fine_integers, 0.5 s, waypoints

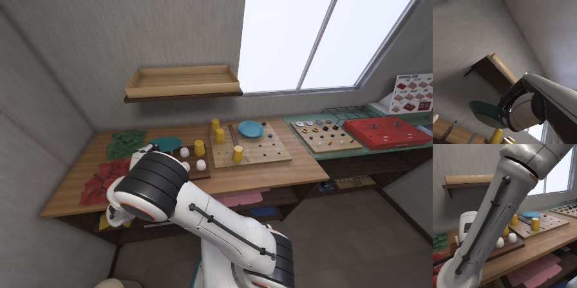R 554 384 1043, 85 -33 -40, 37 -15 92, 0, tips 22 59 175, 34 77 179, 10 79 178, -15 61 79, -31 60 72. Base. Head -8 45. Camera 22 147 1590, 70 -10 -70, -14 -99 0
55421,38380,104330,17144,11636,7713,0,2180,5939,17473,3427,7745,17857,1003,7895,17837,-1466,6121,7949,-3132,5951,7248,0,0,0,-1414,7796

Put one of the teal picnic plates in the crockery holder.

52690,44390,103527,16811,12252,8059,45,2567,8247,16565,2985,6000,17153,788,6218,16943,-1501,6171,7907,-3066,5941,7250,-7,-13,-4,-1417,7794
